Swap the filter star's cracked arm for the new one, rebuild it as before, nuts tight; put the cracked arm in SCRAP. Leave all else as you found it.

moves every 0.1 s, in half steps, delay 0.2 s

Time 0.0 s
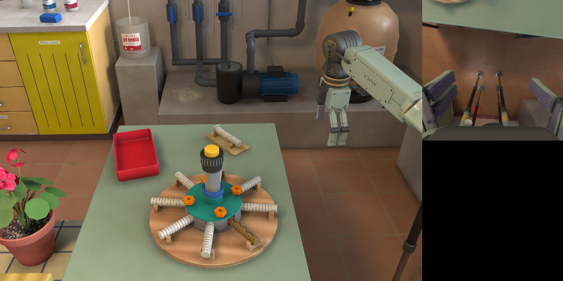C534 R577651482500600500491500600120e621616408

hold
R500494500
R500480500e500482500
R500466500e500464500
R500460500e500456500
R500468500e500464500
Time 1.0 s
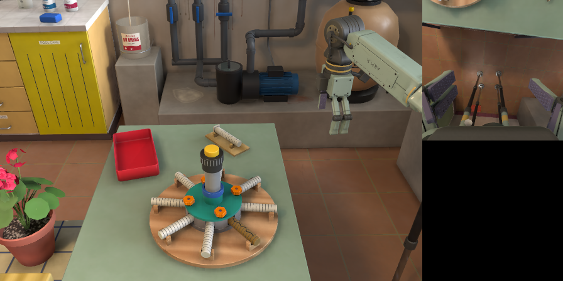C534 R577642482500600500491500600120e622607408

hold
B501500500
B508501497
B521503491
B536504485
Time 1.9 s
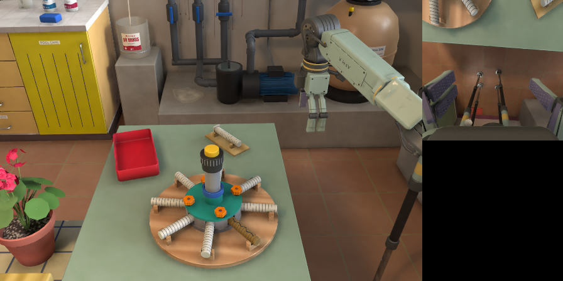C534 R561642486500600500496500600120e605607409

B555506478
B549505480
B537504485
B524503490
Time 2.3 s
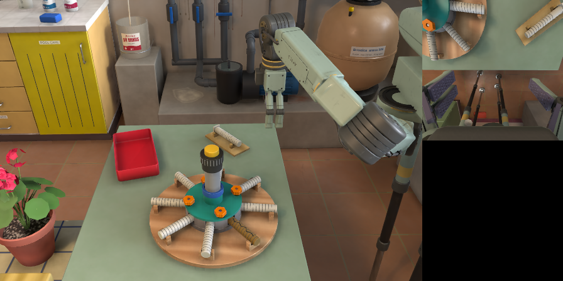C534 R536642492500600500503500600120e575607413

B510501495
hold
hold
hold
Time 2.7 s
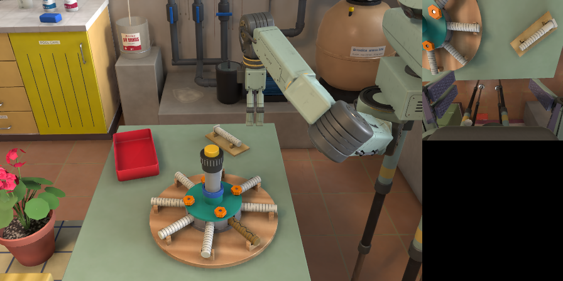C534 R528642495500600500506500600120e561607415

hold
hold
hold
R492494485500498500464
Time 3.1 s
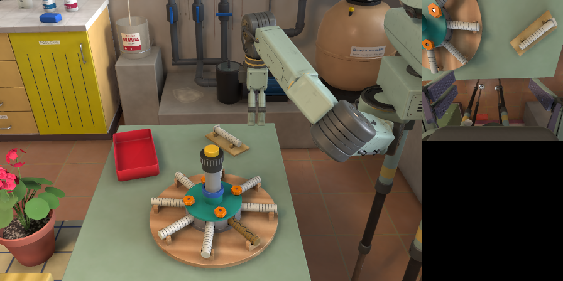C534 R528642495500600500506500600120e562607415

R480486467
R468476450500496500500
R460468435500494500500
R456464426500494500500
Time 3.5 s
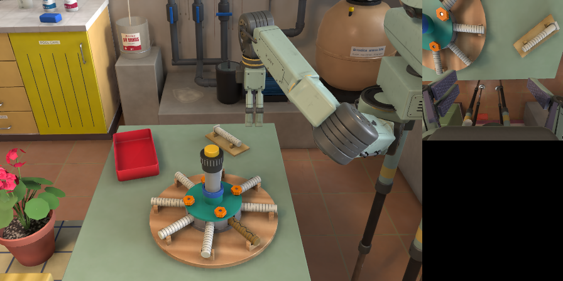C534 R525640490500600500504500600112e562608414

R453462423500494500500e520500487
R451468420498492499500
R451472416498492501500
R449480415499494502500e510502492
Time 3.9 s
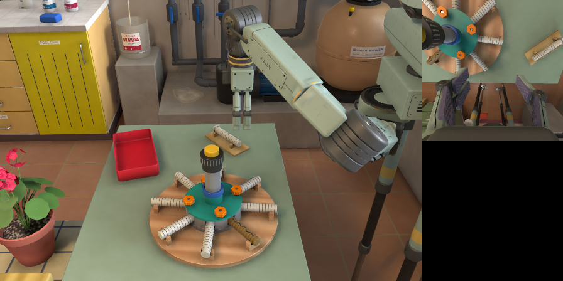C534 R515632474501600501500499600084e566609410

R448488417499494502500e512494495
R451492420498492501500e511488499
R456492428498494501500e508486502
R465494445498496501500e503490505
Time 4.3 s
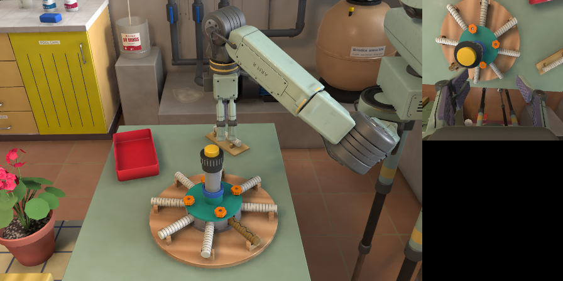C534 R504628456500600501494499600084e569609409

R478496467498496501500e501494504
R488498482e501496502
Re502498501
R500502500500500500500
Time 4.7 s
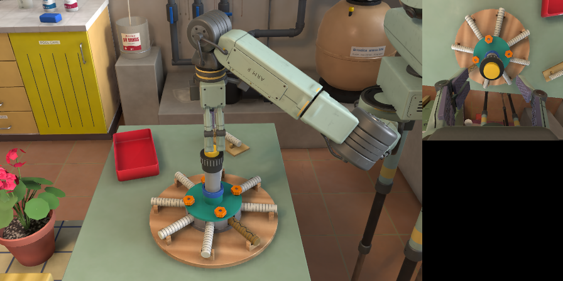C534 R498627445500600500491500600084e569607409

hold
R499500502
hold
hold
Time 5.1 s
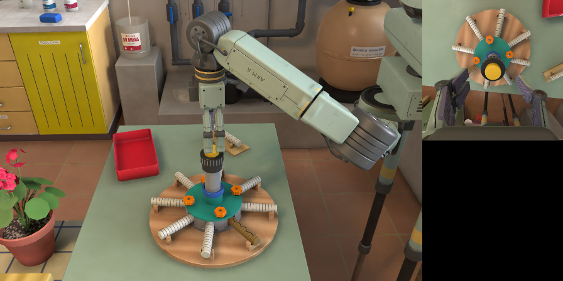C534 R498627445500600500491500600084e570607409

R499500502
hold
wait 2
R500514500
R500530500
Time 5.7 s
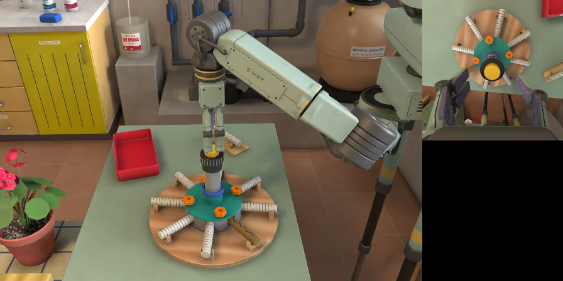C534 R498627445500600500491500600084e569607409

R501542498
R499548498
R498548499
R500548500
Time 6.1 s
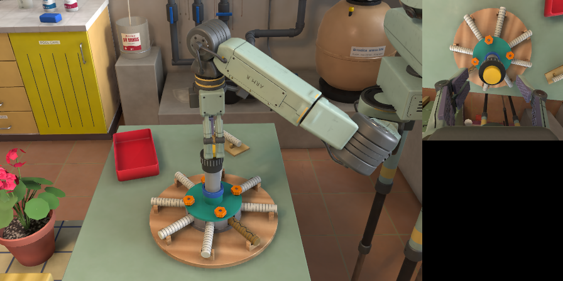C534 R498632445500600500491500600084e570610407

R500538500
R500528500
R500516500
hold
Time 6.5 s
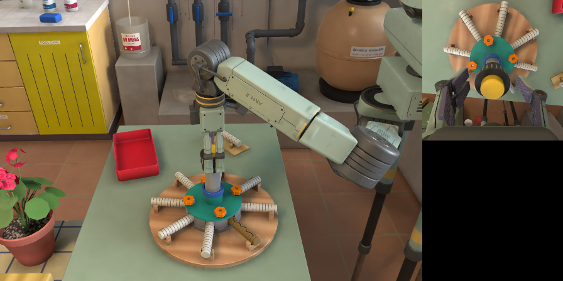C534 R498642445500600500491500600084e571615404

hold
R500500500500500500462
R500500500
hold
hold
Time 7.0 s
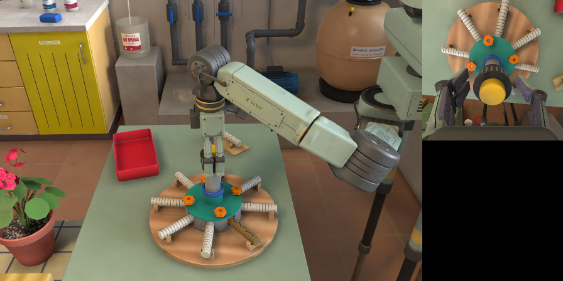C534 R498644445500600500491500600083e571617404

hold
hold
hold
hold
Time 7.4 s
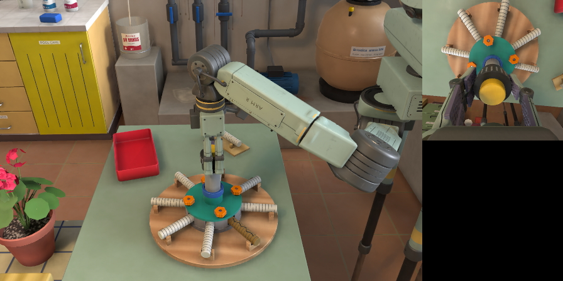C534 R498644445500600500491500600054e571617404

hold
hold
hold
hold
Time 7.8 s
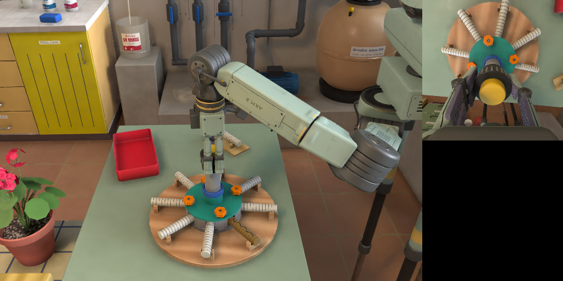C534 R498644445500600500491500600053e571616404

hold
hold
R501500498
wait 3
R500496500
R500492500
R500488500
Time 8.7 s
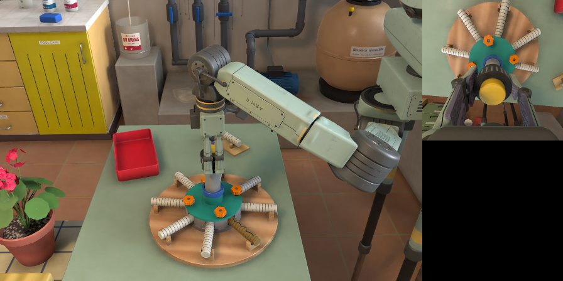C534 R498644445500600500491500600053e571617404

R500484500
R500484500
R500484500
R500484500
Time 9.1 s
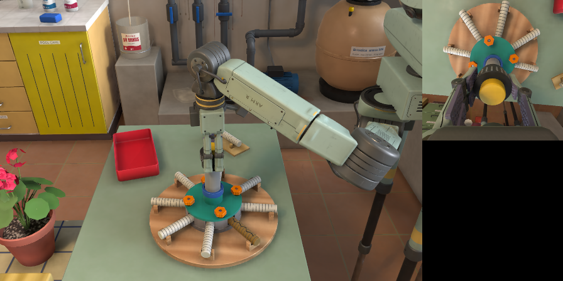C534 R498642445500600500491500600053e571616404

R500484500
R502482501
R502480501
R500476500
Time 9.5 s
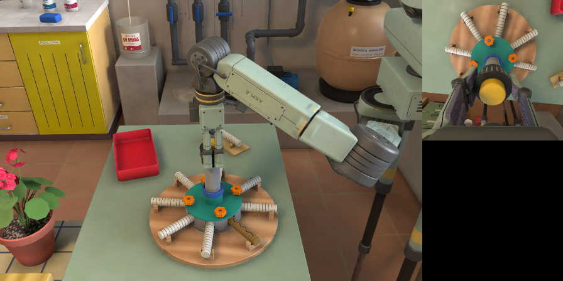C534 R498639445500600500491500600053e570614405

R498474499
R500482500
R502494501
hold
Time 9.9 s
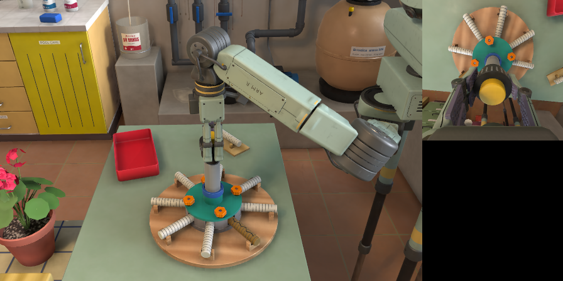C534 R498634445500600500491500600053e570612406

hold
R499502518500504500500e496494505
R499504541500510500500e489492511
R498506568500516500500
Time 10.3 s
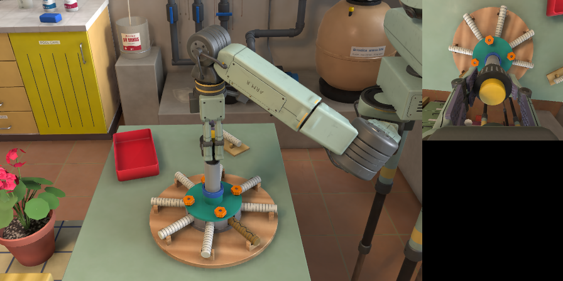C534 R498634445500600500491500600053e570612407

R497512584500520500500
R498528591500522500500
R500548589502524501500
R500560583502524501500
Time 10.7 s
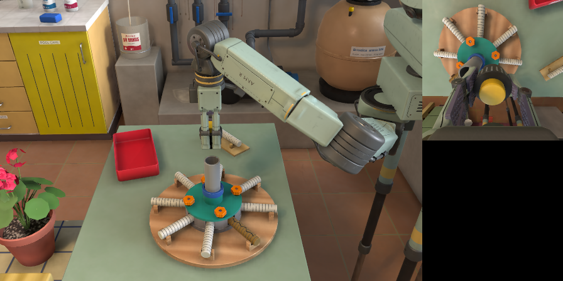C534 R497636461500600500504500600053e565611410

R499566579502524501500
R499570579500524500500
R498568576500522500500
R500568577502524501500e460524526
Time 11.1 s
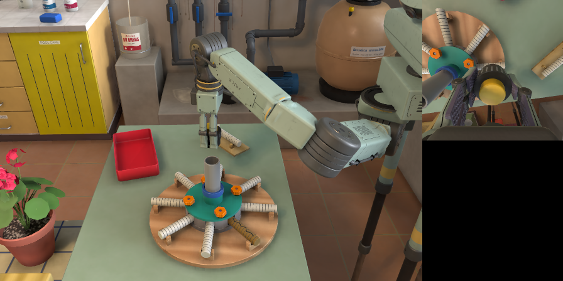C534 R497650479500600500522500597053e556616414

R500568577502524501500
R499570570502524501500
R499576564500522500500
R499574541500516500500
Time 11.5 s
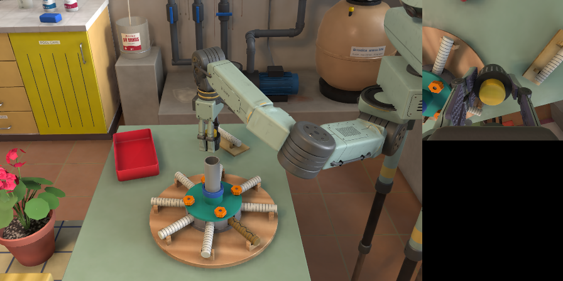C534 R497665496500600500539500592053e546621421

R501568519502510501500
R501554504
R500540500
R500528500
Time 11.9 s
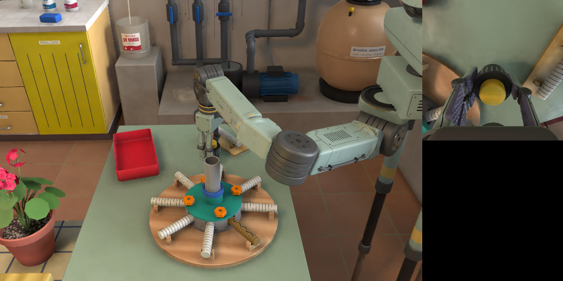C534 R497681503500600500549500587053e540629425

R500520500
R500510500
hold
hold
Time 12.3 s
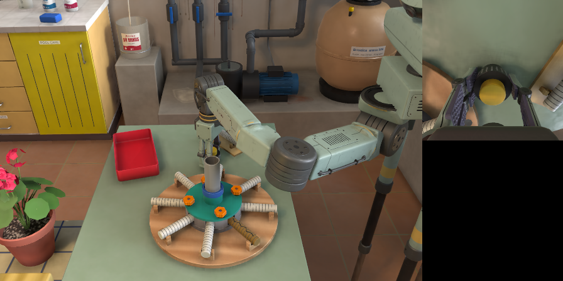C534 R497687504500600500549500587053e540633424

R500500500
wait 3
R500500500500500500517
hold
hold
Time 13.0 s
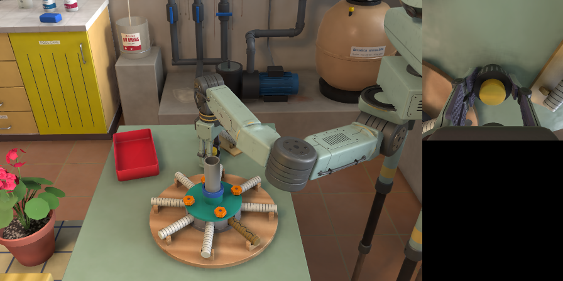C534 R497687504500600500549500587053e540633424

hold
hold
hold
R500494500
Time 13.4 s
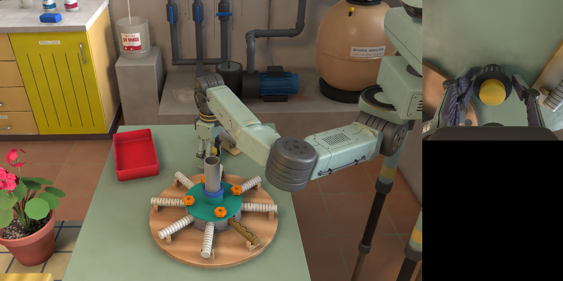C534 R497687504500600500549500587070e540633424

R501480498
R501464498
R500448500
R501442498500500500488
R500438494498498499500
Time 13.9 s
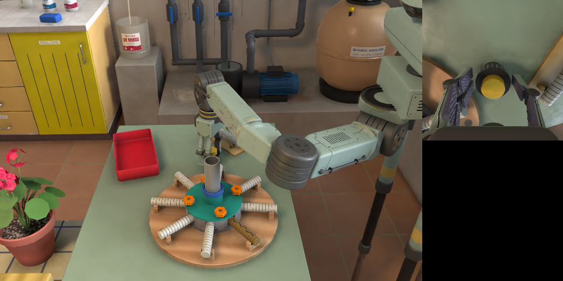C534 R497682503500600501549500587070e540631424

R500436479498494499500
R502434457500486500500
R501432436500480500500
R502436426500478500500
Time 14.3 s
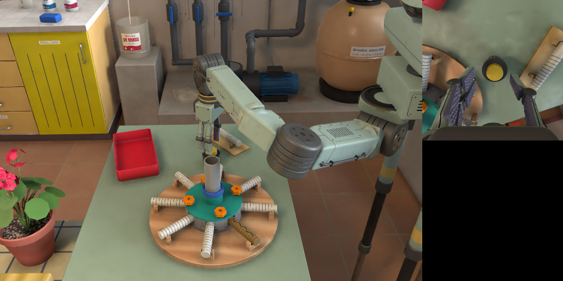C534 R497669501500600500547500588059e542624425

R501436421500478500500
R501438421500478500500
R500438423500478500500
R500438423498478499500
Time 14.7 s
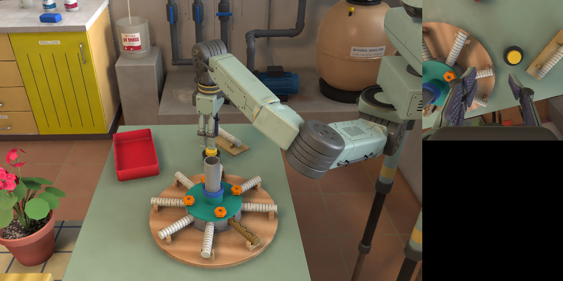C534 R497654486499600500532500595058e551618417

R500442417498476499500
R501454413501478498500
R500470411501478498500e541486478
R500486411498480499500
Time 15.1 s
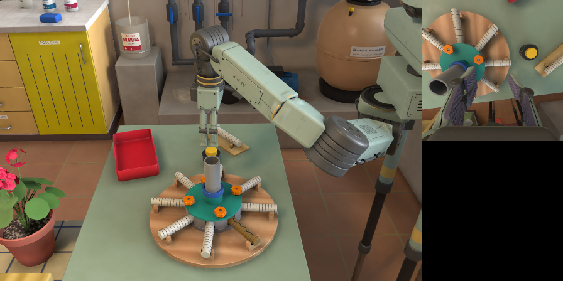C534 R497641468499600500515500599058e560613412

R501496419498482499500
R501500444498488499500
R499500465500492500500
hold
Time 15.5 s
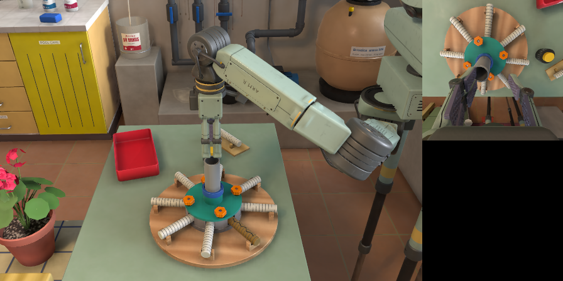C534 R498636449500600501500499600058e568612407

hold
hold
hold
hold
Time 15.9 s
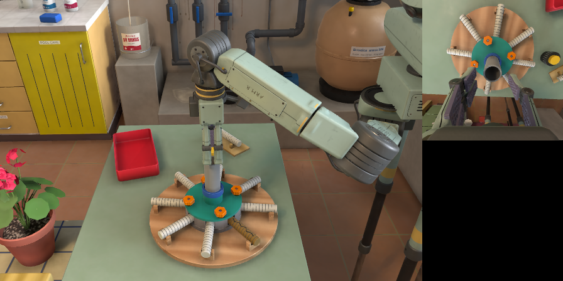C534 R498636445500600501497499600058e570613406

hold
hold
R498518499
R498538499
R499550498
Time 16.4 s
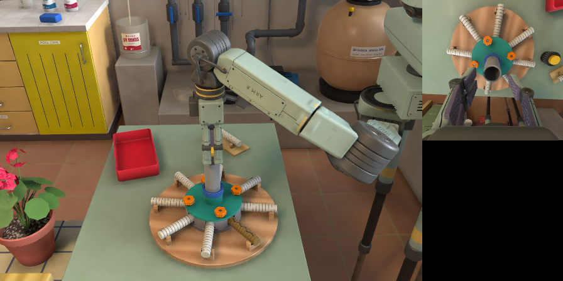C534 R498637445500600501497499600058e570613406

R500550500
R500544500
R500536500
R500520500
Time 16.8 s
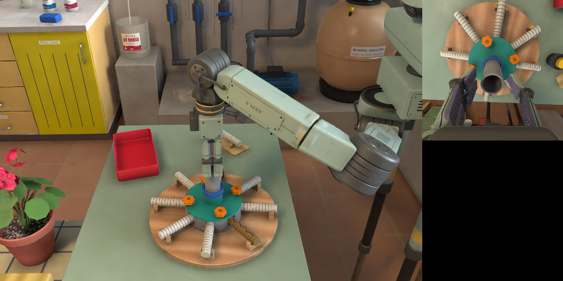C534 R497647445500600500497500600058e571618403

hold
hold
R500498500500500500470
hold
R500500500
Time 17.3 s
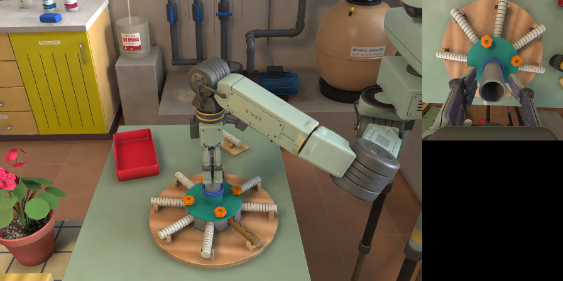C534 R497651445500600501497499600058e571620402

hold
hold
hold
hold
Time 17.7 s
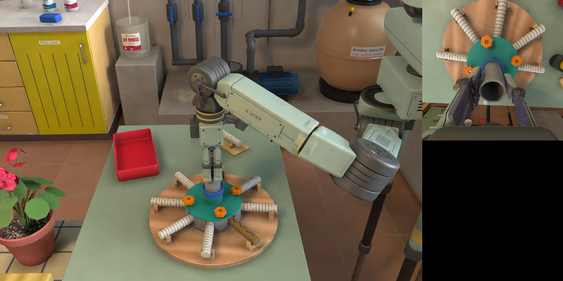C534 R497651445500600501497499600038e571620402

hold
hold
hold
R500486500
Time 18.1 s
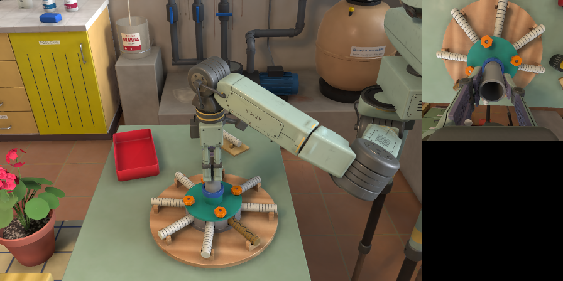C534 R497651445500600501497499600037e571620402

R500470500
R502460501
R502456501
R500454500
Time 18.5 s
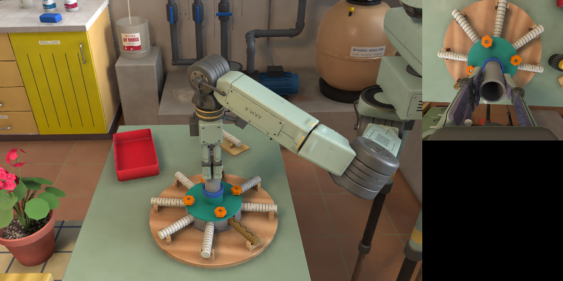C534 R497648445500600501497499600037e571619403

R499458504
R494470521498502499500
R488482544498506499500
R480500571500510500500
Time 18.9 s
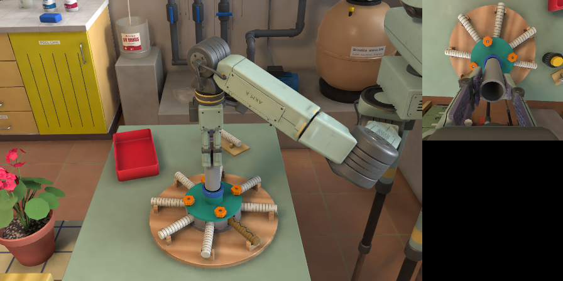C534 R497639445500600501497499600037e570614405

R476516589500512500500e455494535
R473526596499512502500e450496540
R473528596501512502500e447502541
R473528598502514501500
